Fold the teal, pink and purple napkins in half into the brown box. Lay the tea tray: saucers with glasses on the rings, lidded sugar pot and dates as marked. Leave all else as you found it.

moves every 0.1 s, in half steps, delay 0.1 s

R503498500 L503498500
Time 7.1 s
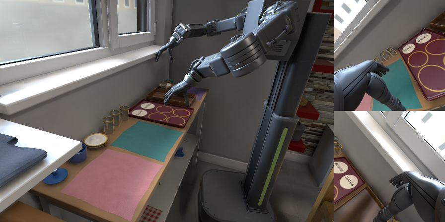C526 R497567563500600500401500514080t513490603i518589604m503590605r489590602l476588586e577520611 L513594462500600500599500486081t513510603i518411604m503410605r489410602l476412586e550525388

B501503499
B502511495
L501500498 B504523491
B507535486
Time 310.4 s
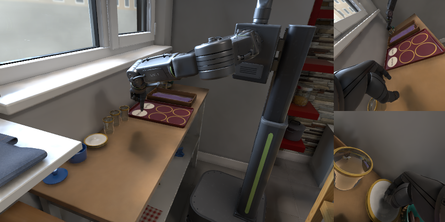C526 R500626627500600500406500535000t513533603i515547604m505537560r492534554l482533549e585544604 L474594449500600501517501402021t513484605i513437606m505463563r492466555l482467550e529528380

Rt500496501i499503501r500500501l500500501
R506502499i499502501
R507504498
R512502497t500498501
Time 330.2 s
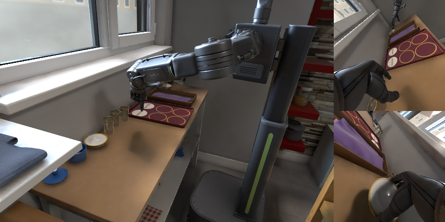C526 R525612612468594513414477455080t512489603i517592603m503590604r489587602l476585587e615529615 L474594449500600501517500402021t513484605i513437606m505463563r492466555l482467550e529528381

R501490460486532492500
R499492456487532490500m500497501r500498500l500500501
R496492454487534490500r500497501
R496492454487534490500
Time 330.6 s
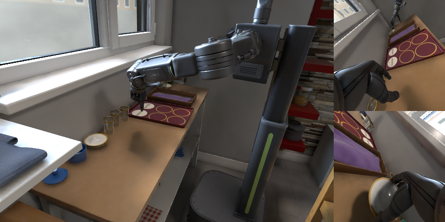C526 R525611606475596511406479473080t512490603i517593603m503591604r489587602l476586587e615528615 L474594449500600501517500402021t513484605i513437606m505463563r492466555l482467550e529528381

R494492452487534490500
R496494454487534490500
R497494452489532491500
R495494451489532491500
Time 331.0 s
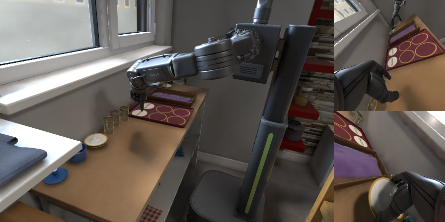C526 R524610600481598509402482489080t512489603i517592603m503590605r489587602l476585587e614528615 L474594449500600501517500402021t513484605i513437606m505463563r492466555l482467550e529528381

R491494443489530491500
R486494436490526490500
R481496424491520488500
R475498412493516489500
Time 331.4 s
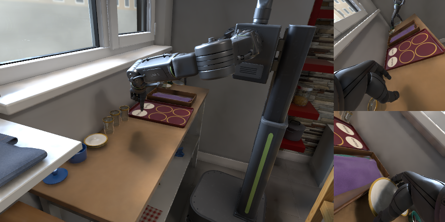C526 R523610591487599506401487506080t512490603i517592603m503590605r489587602l476585587e608530614 L474594449500600501517500402021t513484605i513437606m505463563r492466555l482467550e529528381

R469498403494512488500
R467498396494510488500
R467498393494508488500
R467498393496508489500
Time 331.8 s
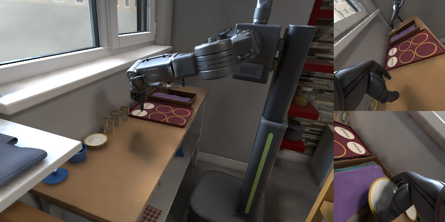C526 R517610575495600503401494513080t512490603i517592603m503590605r489587602l476585587e596531611 L474594449500600500517500402021t513484605i513437606m505463563r492466555l482467550e529528381

R467500393495508491500e405514456
R467502393496506492500e406514452
R465504392e406516445
R465508392e410522440
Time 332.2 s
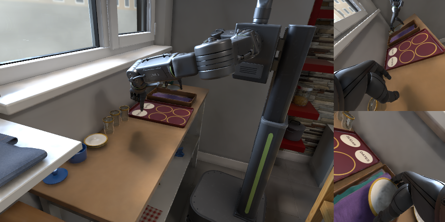C526 R512610560499600501401499517080t512490603i517592603m503591605r489587602l476585587e582534604 L474594449500600501517500402021t513484605i513437606m505463563r492466555l482467550e529528381

R464508393e414522435
R465510395
R465510395
R467512396
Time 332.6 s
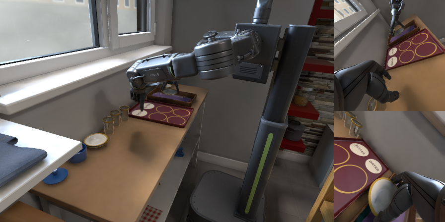C526 R506612542501600501402500517080t512490603i517592603m503591605r489587602l476585587e569537595 L474594449500600501517500402021t513484605i513437606m505463563r492466555l482467550e529528380

R468514401e435526424
R472518412
R478522430m500498500r501497501
R485530451
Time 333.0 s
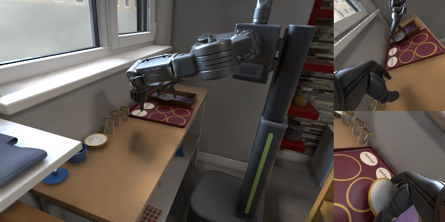C526 R501614529500600501402500517080t512490603i517592603m503591605r489587602l476585587e560541584 L474594449500600501517500402021t513484605i513437606m505463563r492466555l482467550e529528380

R492532468
R495532481
R499526489
R501520493
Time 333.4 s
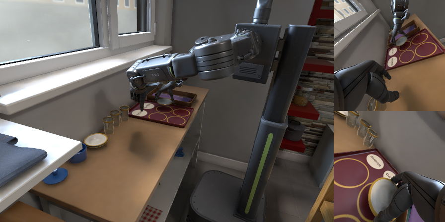C526 R499619524500600501402500517080t512490603i517592603m503591604r489587603l476585587e558545580 L474594449500600501517501402021t513484605i513437606m505463563r492466555l482467550e529528380

hold
hold
hold
hold
